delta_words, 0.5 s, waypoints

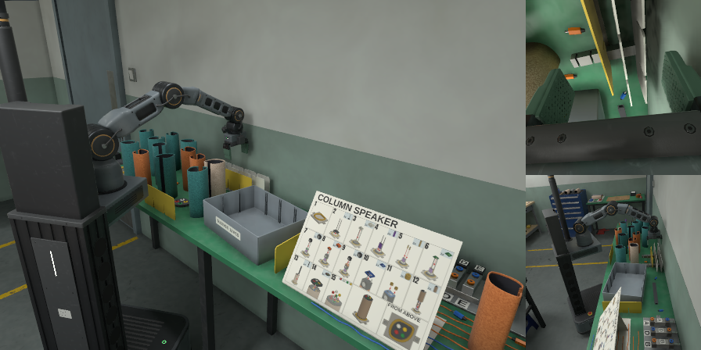R -116 515 1620, 5 100 5, 70 -7 71, 94. Base. Camera 707, 1 36 93, 100 -2 0

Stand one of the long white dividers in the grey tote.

R right 10 down 20 away 5 ccw 1 tipright 1 close 48 B500500500
